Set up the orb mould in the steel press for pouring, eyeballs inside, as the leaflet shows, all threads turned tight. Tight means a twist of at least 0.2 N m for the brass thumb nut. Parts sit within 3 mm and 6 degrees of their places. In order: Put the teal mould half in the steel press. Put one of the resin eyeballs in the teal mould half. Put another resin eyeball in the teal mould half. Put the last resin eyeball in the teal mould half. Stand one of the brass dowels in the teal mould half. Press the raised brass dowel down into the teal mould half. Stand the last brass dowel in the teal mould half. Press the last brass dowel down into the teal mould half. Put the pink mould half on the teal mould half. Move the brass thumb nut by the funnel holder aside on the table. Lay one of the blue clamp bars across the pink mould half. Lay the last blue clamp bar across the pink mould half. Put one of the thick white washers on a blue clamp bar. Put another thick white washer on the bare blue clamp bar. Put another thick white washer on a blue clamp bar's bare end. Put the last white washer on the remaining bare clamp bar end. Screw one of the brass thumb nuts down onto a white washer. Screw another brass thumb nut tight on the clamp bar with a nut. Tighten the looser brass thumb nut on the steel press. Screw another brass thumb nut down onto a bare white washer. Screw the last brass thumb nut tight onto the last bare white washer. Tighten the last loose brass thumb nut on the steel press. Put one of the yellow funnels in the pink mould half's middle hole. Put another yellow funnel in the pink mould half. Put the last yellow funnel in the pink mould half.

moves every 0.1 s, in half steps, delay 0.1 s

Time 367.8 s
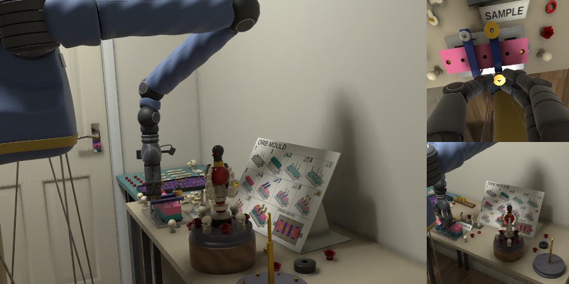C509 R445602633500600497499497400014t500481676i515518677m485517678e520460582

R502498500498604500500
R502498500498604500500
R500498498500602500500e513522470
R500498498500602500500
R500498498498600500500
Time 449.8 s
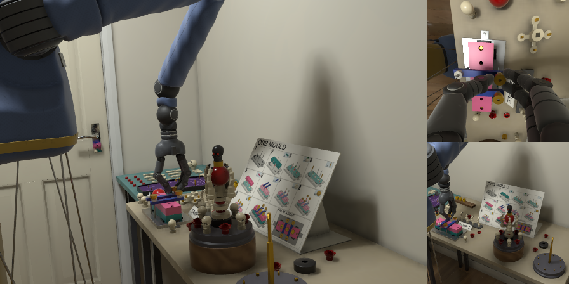C509 R460602652502600500595498532015t500482676i515519678m485518678e506432601

R499498504500592500500t500511496i500493498m500491497
R499498504498598498500
R499498504498602498500
R499498504498604500500
R499498504500604500500e516536478
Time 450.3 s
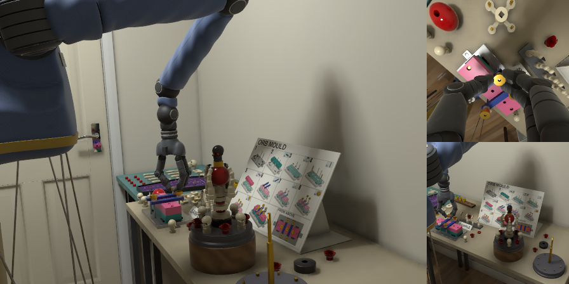C509 R460602653502600499588497453013t500482676i515517677m485517678e513446593

R502498502500602500500
R502498502498602500500
R502498502498602500500
R502498502498604498500e514536476
R502498500498602498500
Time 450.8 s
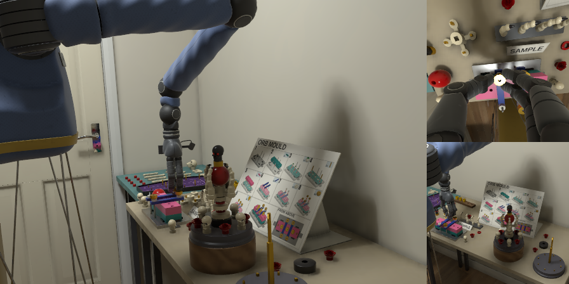C509 R461602653500600497513498401013t500482676i515517677m485517678e518456587

R502498500498602500500
R500498498500602500500
R500498498500604500500
R500498498498604500500e510528475
R498498498498604500500
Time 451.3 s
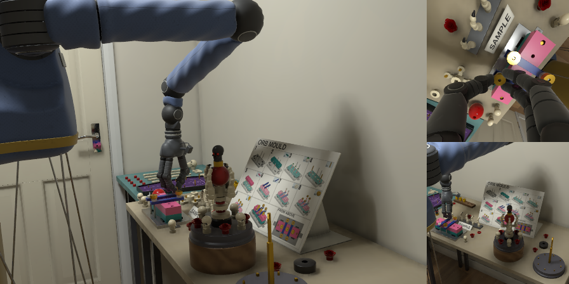C509 R462602653498600499427497432013t500482676i515518677m485517678e521466579

R498498498498600500500
R498498498500596500500e505524479
R496498497500594500500e502506490
R496498497498592500500
R496498497498594500500
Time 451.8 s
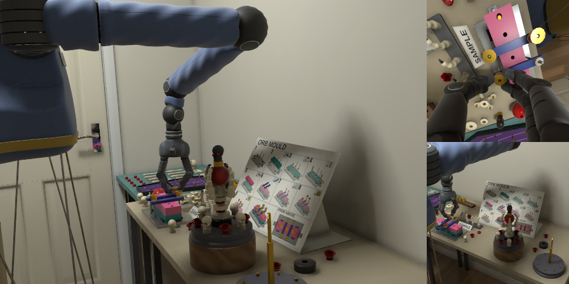C509 R462602652497600501401497516013t500483676i515518678m485517678e523471574

R496498499500598500500e505528479
R494498499500598500500
R494498499498596500500
R494498501498596500500
R494498501498596500500e499526494
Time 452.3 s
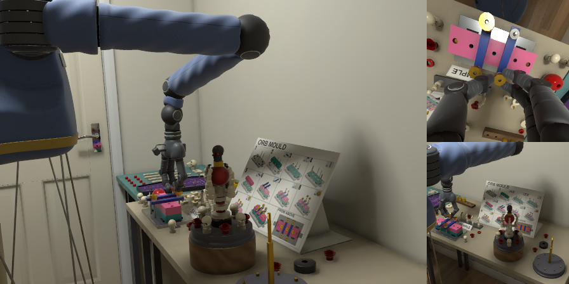C509 R461602651499600502457497590013t500483676i515518678m485517678e523480570

R494498501500594500500
R496498501500594500500
R495498503500594500500e496522499
R495498503498584500500e499496508
R495498503498566500500e500470516
